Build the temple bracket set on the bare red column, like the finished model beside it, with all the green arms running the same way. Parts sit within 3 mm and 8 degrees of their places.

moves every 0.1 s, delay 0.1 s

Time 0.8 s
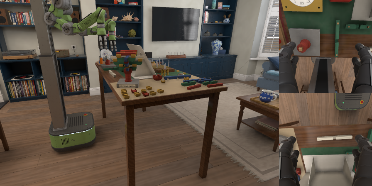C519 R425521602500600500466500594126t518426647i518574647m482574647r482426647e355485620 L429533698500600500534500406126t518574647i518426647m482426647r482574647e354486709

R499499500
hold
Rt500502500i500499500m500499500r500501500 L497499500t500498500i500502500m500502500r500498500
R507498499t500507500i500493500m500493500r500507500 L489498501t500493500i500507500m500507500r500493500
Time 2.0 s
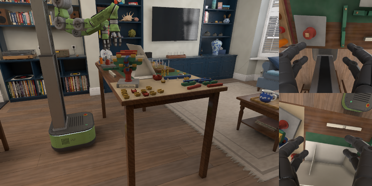C519 R454512594499600500441500581085t518446647i518547647m482547647r482453647e383473613 L412530700501600500534500406086t518554647i518452647m482452647r482548647e338488711

R505484500500487498500t500508500i500496500m500496500r500504500 Lt500492500i500511500m500511500r500489500
R500491500500492499500i500499500m500499500r500501500 Lt500491500i500512500m500512500r500488500
Rt500502500i500490499m500490499r500510499 Lt500491500i500511500m500511500r500489500
Rt500498500i500499500m500499500r500501500 Lt500491500i500505500m500505500r500495500
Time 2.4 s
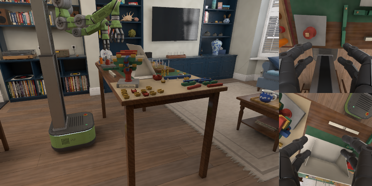C519 R456508594500600500431500572073t518454647i518543647m482543647r482457647e385469612 L412530700500600500534500406062t518543647i518466647m482466647r482534647e338488711

Rt500503500 Lt500490500i500504500m500504500r500496500
Lt500496499
Lt500492499i500515497m500515497r500485497
R498498501 L498499501t500497500i500501500m500501500r500499500
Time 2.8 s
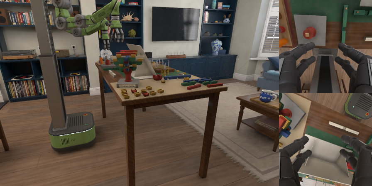C519 R456508594500600500431500572071t518456647i518543647m482543647r482457647e385470612 L412530700500600500534500406048t518535646i518471647m482471647r482529647e338488711

R497498502 L497499502t500495500i500499500m500499500r500501500
hold
hold
hold
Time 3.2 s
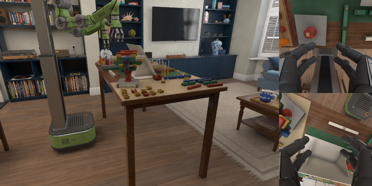C519 R456507594500600500431500572070t518457647i518543647m482543647r482457647e384470612 L411530701500600500534500406044t518530646i518470647m482470647r482530647e338488711

R499499500 B500499500
B500495502
B500489504
B501482506
B501476507
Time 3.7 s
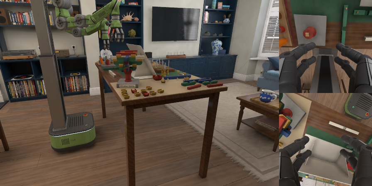C519 R457507593500600500430500572070t518457647i518543647m482543647r482457647e387470609 L412530699500600500535500406044t518530646i518470647m482470647r482530647e339488707

B502470509
B502464512
B502459514
B502454515
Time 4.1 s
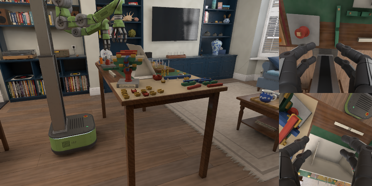C519 R465507585500600500428500570070t518457647i518543647m482543647r482457647e394470598 L417530689500600500538500408044t518530646i518470647m482470647r482530647e343488695

B503450516
B503447517
B503444518
B503442519
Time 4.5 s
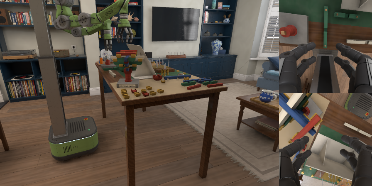C519 R477507572500600500425500566070t518457647i518543647m482543647r482457647e407470581 L424530674500600500543500410044t518530646i518470647m482470647r482530647e351488675

B503441519
B503439520
B503439520
B504440520
